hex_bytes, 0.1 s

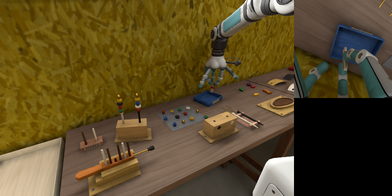R 348 327 758, 0 100 0, -100 0 0, 153, tips 0 -124 123, 12 -4 147, 69 95 129, -7 9 147, -37 -12 146. Base. Camera 424, -3 46 89, 100 7 0

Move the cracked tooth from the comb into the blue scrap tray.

8027EF86E8008008000DA800800800800800800800800800800800800800800800800800800
